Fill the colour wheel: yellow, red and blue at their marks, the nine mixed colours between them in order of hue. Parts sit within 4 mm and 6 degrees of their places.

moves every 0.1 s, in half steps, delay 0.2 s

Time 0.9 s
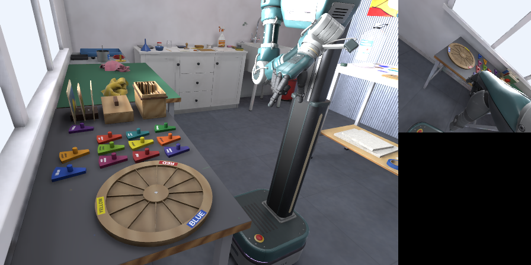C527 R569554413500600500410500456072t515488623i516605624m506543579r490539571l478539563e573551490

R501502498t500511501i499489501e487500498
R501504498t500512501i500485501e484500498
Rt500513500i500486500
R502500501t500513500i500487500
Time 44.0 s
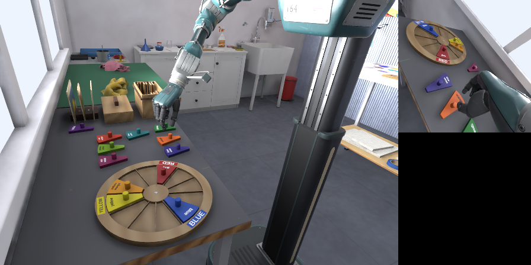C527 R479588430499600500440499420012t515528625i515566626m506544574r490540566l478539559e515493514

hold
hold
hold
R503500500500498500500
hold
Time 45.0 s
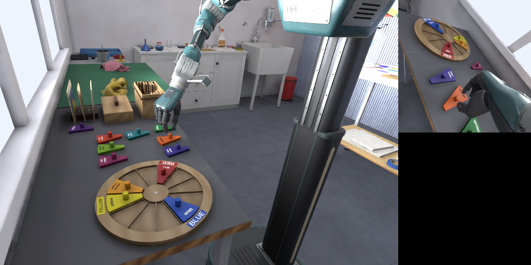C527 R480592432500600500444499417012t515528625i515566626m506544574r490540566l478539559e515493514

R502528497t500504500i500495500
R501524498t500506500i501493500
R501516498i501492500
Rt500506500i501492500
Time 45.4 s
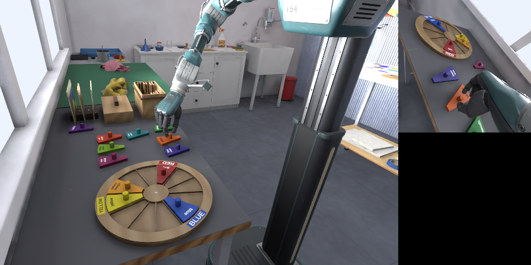C527 R481596432500600500444500417011t515528625i515565626m506544574r490540566l478539559e517497513

Rt500505500i500495500
Rt501505498i501495498m500500499
R503500500t501509497i502490496m500500497r500501498l501500498
R503488500r500500497
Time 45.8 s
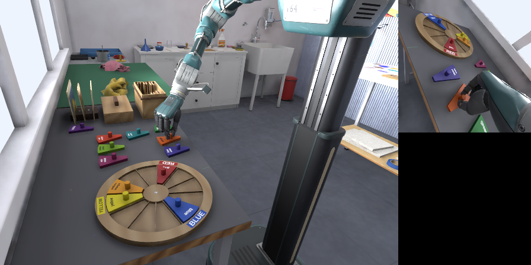C527 R481598432500600499444499417003t515533625i516558627m506544574r490540566l478539559e517499512

R502472497501502498500t501511497i502489496m500500497l501501497
R500454493500504500500m501500497r500500497
R497444483500508500500m501500497r500500497l501500497
R495446464500518500500
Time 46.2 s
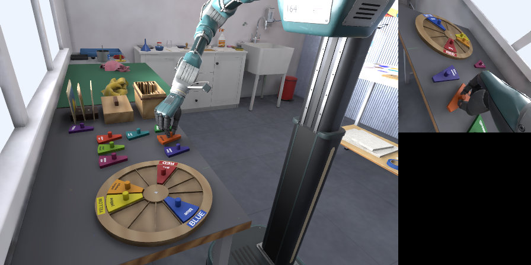C527 R481596432500600500444500417003t515533625i517557626m506544571r490540563l479539557e517497513

R487456441500530500500m500500497r500500497l500500498
R482474417500542500500m500500497l500500498
R476490401500550500500e517634436
R474498387500558500500i501490497m500500497r500501498l500501498e518656401
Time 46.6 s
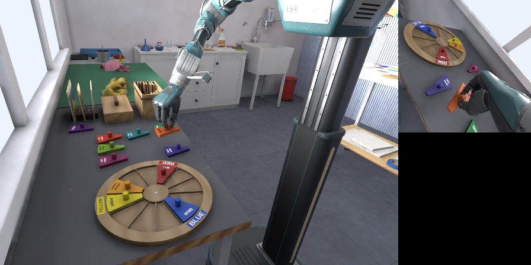C527 R479586425500600500434500425002t515534625i517557626m507544568r490540560l479539554e517498513

R473500381502560501500
R473500381502562501500
R473500381502562501500m500501498r500501499l500501499
R474500387500560500500
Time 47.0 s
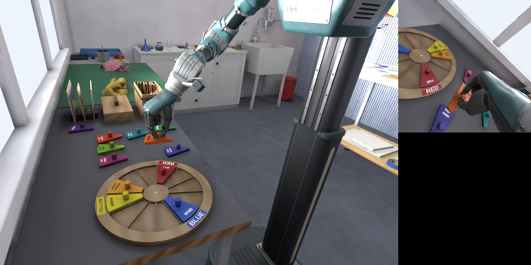C527 R474585404500600500411500455002t515534625i517558626m507544564r490541558l479540552e520527494

R476498391500556500500e495558335
R480502409502548501500t502510497r499501499e493532361
R485506427502538501500
R492518454502524501500
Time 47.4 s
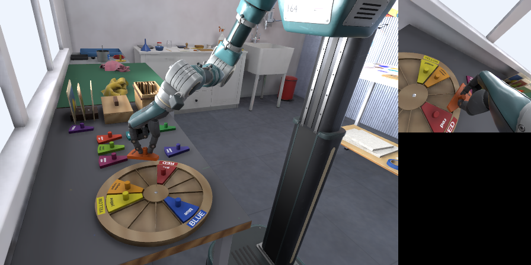C527 R468585381501600500400501495003t515534625i517558626m507545563r490542557l478541551e521546460

R497526473500514500500
R500532490
R501528496499502502500
R501518498
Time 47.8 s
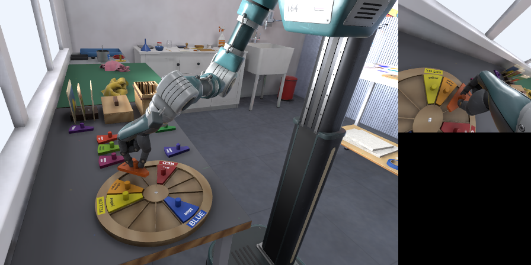C527 R466588370501600500401500514003t515534625i516558626m507545563r490542556l478541551e521549443

R503508500
hold
hold
hold
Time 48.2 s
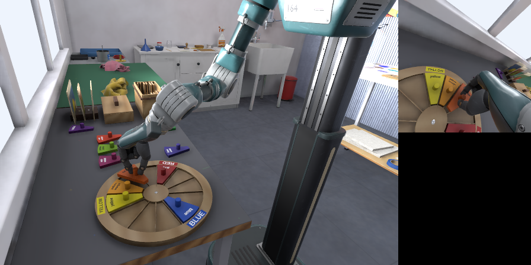C527 R465592369500600500401500515003t515534625i516558626m507545563r490542556l478541551e522549443

R503502500503502500500
R506506499504504501500
R504512498
R503518500
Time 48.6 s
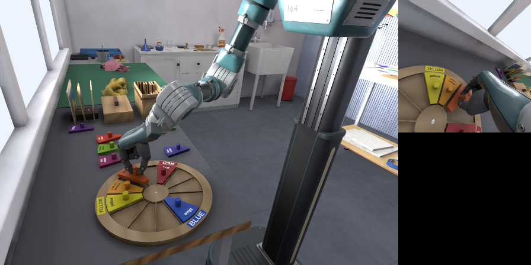C527 R465593370500600501401500516003t515534625i516558626m507545563r490542556l478541551e522549443

R502518501
R503514500
hold
hold
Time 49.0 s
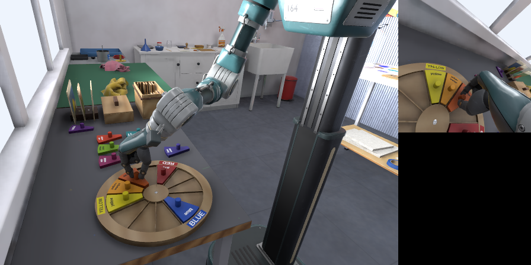C527 R465596370500600502401500517003t515534625i516558626m507545563r490542556l478541551e523549442

R503502500
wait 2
Rt501505499i501494499
R503500500t500499500i500499500
Ri500501500
Rt500498500i500502500
Rt500498500i500503500
Rt500497500i499504500
Rt500495500i499509499m500499504r500500503l500499501
